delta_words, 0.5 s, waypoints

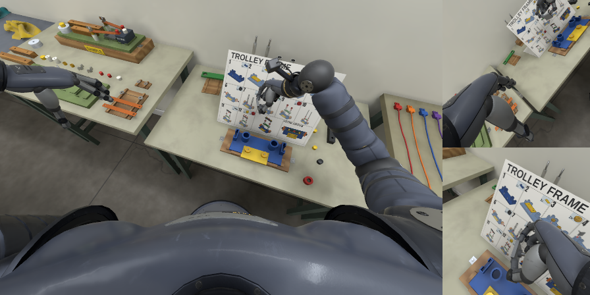R 134 432 393, -41 91 -12, 3 15 99, 22, tips 15 21 106, 17 72 108, 6 45 63, -10 43 57, -22 42 51. L -349 310 267, 0 100 0, -64 0 -77, 96, tips 15 12 123, 21 -106 124, 4 -106 125, -13 -107 122, -28 -104 102. Base. Head 0 63. Camera 613, 0 89 45, 100 0 0

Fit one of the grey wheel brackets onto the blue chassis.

R right 0 tipaway 0 close 15t500504498i501495499m500500499r500500500l500500500 L right 0 tipaway 0 B500500351
